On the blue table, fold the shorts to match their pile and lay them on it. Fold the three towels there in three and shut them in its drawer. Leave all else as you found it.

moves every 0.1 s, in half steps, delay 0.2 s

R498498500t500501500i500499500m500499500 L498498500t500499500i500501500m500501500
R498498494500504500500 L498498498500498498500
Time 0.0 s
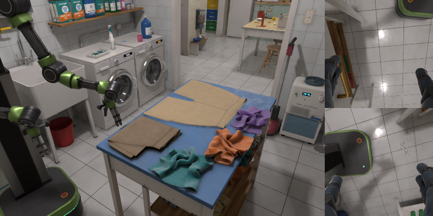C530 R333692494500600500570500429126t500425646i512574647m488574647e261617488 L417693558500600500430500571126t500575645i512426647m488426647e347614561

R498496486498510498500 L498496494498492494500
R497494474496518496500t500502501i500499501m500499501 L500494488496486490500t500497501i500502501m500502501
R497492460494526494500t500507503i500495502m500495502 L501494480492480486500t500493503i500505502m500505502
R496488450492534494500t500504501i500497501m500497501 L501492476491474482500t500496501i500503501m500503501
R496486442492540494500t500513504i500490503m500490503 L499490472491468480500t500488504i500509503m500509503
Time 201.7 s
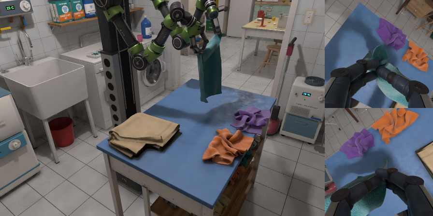C530 R550590557530593479414517452000t500498639i512502642m488511645e468607586 L578577598531593479489482402000t500505641i512491644m488491644e529602660

B460554500
B461553500
B464550500
B467545500
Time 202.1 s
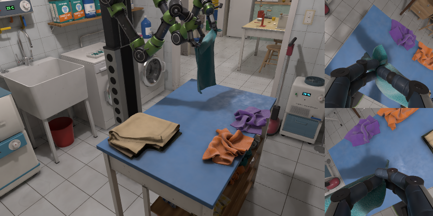C530 R549589589530593479414516452000t500498639i512502642m488511645e468607619 L578577630531593479489481402000t500505641i512491644m488491644e529602693

B472538501
B479530501
B486519500
B494509500
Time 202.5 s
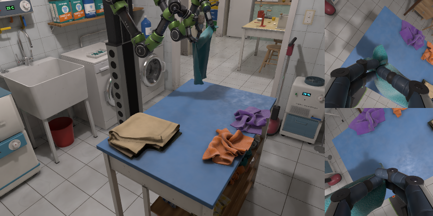C530 R549589610530593478414516451000t500498639i512502642m488511645e467607636 L577577651531593478489481402000t500506641i512491644m488491644e528602710

hold
hold
hold
hold
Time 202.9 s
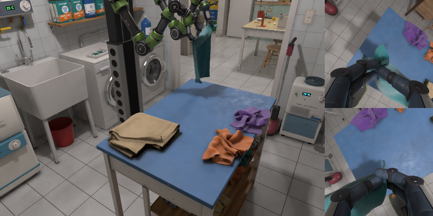C530 R549589616530593478414516451000t500498639i512502642m488511645e467607642 L577577657531593479489481402000t500506641i512491644m488491644e528602716

hold
hold
hold
hold
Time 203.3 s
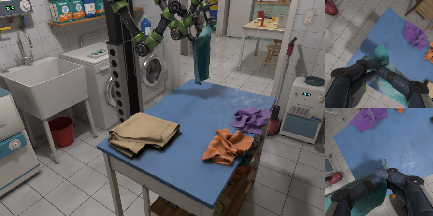C530 R549589615530593479414517451000t500498639i512502642m488511645e467607642 L577577656531593479489481402000t500505641i512491644m488491644e528602716

hold
hold
hold
hold
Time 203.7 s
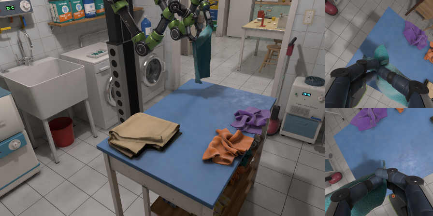C530 R549589615530593479414517451000t500498639i512502642m488511645e467607642 L577577656531593479489481402000t500506641i512491644m488491644e528602716

hold
hold
hold
hold
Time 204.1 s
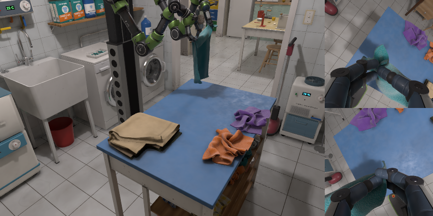C530 R549589615530593479414517451000t500498639i512502642m488511645e467607642 L577577656531593479489481402000t500505641i512491644m488491644e528602716

hold
hold
hold
hold
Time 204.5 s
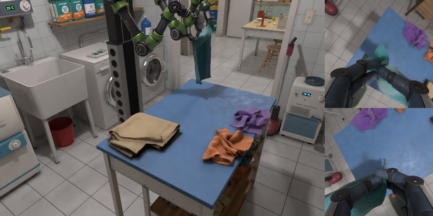C530 R549589615530593479414517451000t500498639i512502642m488511645e467607642 L577577656531593479489481402000t500506641i512491644m488491644e528602716

hold
hold
hold
hold
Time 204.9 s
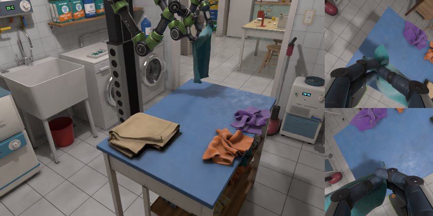C530 R549589615530593479414517451000t500498639i512502642m488511645e467607642 L577577656531593479489481402000t500505641i512491644m488491644e528602716

hold
hold
hold
hold
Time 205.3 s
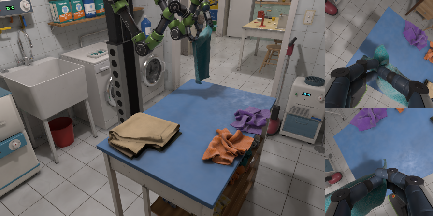C530 R549589615530593479414517451000t500498639i512502642m488511645e467607642 L577577656531593479489481402000t500506641i512491644m488491644e528602716

hold
hold
hold
hold
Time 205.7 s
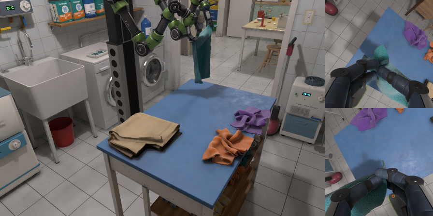C530 R549589615530593479414517451000t500498639i512502642m488511645e467607642 L577577656531593479489481402000t500506641i512491644m488491644e528602716

hold
hold
hold
hold
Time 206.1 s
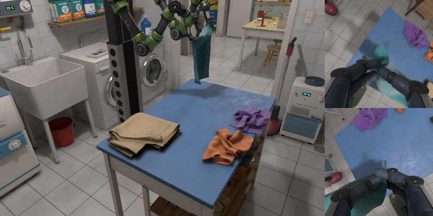C530 R549589615530593479414517451000t500498639i512502642m488511645e467607642 L577577656531593479489481402000t500505641i512491644m488491644e528602716

hold
hold
hold
hold
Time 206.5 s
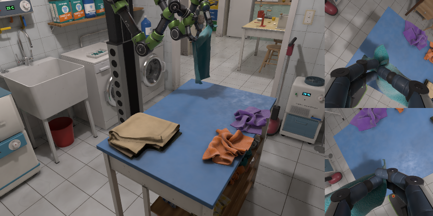C530 R549589615530593479414517451000t500498639i512502642m488511645e467607642 L577577656531593479489481402000t500506641i512491644m488491644e528602716

hold
hold
hold
hold
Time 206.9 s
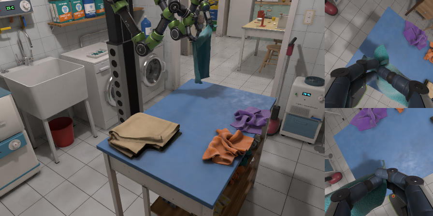C530 R549589615530593479414517451000t500498639i512502642m488511645e467607642 L577577656531593479489481402000t500506641i512491644m488491644e528602716

hold
hold
hold
hold
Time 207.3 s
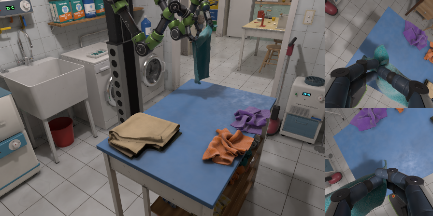C530 R549589615530593479414517451000t500498639i512502642m488511645e467607642 L577577656531593479489481402000t500506641i512491644m488491644e528602716

R498508501500502500500 L498506501500498500500
R497518500502504499500 L498516501498496501500
R496534501503508500500 L496530501500492503500
R494544499504510499500 L496540501498490504500
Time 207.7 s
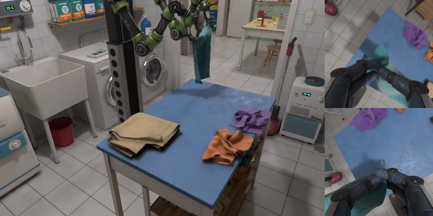C530 R549589615530593479414517452000t500498639i512502642m488511645e467607642 L577577656531593479490481402000t500506641i512491644m488491644e528602716

R494552502506512501500 L494548502499488506500
R494556502506514498500 L494552502496488505500
R492558503507514500500 L494554502497486507500
R491558504507514500500 L492554503499488506500
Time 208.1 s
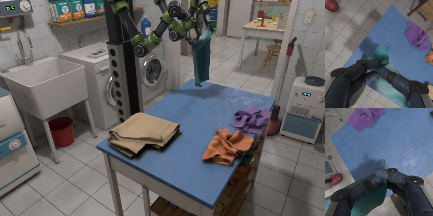C530 R549596615529593479412517456000t500498639i512502642m488511645e463610644 L577583656530593480495480402000t500505641i512491644m488491644e525605719

R484552509 L484550509499490506500
R477550516504504502500 L477550516501496504500
R467546523502502503500 L467546523
R459544529 L459544529502500503500
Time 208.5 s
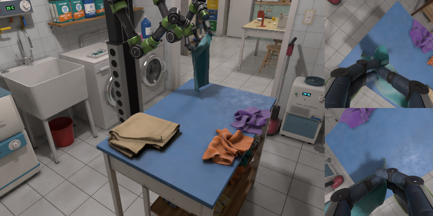C530 R547606615527594481409519464000t500498639i512502642m488511645e457613647 L576592657528594481502479402000t500505640i512491644m488491644e519609723

R456544531502500503500 L456544531502500503500
R457544530502500503500 L457544530503500505500
R461544527503500505500 L461544527503500505500
R459544526503500505500 L462544526503500505500
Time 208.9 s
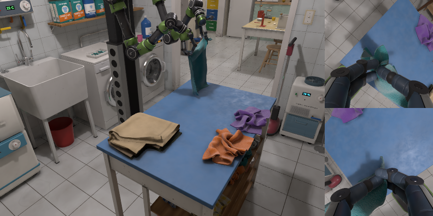C530 R542613619525595482408518465000t500498639i512502642m488511645e448616652 L570600660526595482504480402000t500505640i512491644m488491644e512613729

R461542525503500505500 L462544526503500505500
R459544526503500505500 L461544527503500505500
R461544527503500505500 L461544527503500505500
R461544527503500505500 L461544527503500505500
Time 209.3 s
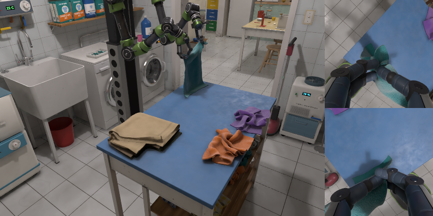C530 R534622624523596484408516465000t500498639i512502642m488511645e438619656 L563609665523596484504482402000t500505640i512491644m488491644e504617737

R461542527503500505500 L461544527503500505500
R461542525503500505500 L459544526503500505500
R459544526503500505500 L461544525
R462544526503500505500 L462544526503500505500
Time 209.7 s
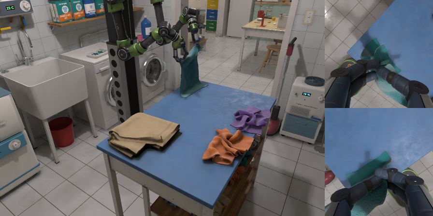C530 R529628628520597485407514465000t500498639i512502642m488511645e432619659 L558615669521597485504484401000t500505640i512491644m488491644e498618742

R464540525 L466540524
R467536523502500503500 L467534523502500503500
R474528518 L474528518502500503500
R480520514 L480520514
